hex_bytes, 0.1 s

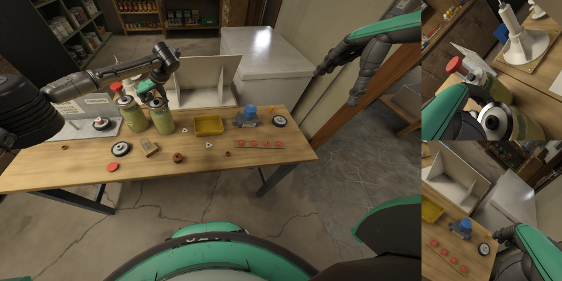R 277 175 286, 0 100 0, -10 0 100, 96, tips 15 -12 123, 21 106 124, 4 106 125, -13 107 122, -28 104 102. L -224 385 477, 0 100 0, 97 0 -26, 68, tips 15 -5 124, 23 -88 125, 6 -88 125, -10 -41 58, -21 -40 53. Base. Camera 555, 1 81 59, 100 -1 0

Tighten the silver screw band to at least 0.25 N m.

80080080080080080000080080080080080080080080080080080080080080080080080080080180098F7218008008008008008008008008007F57F67E97FD7FA7F1800800800
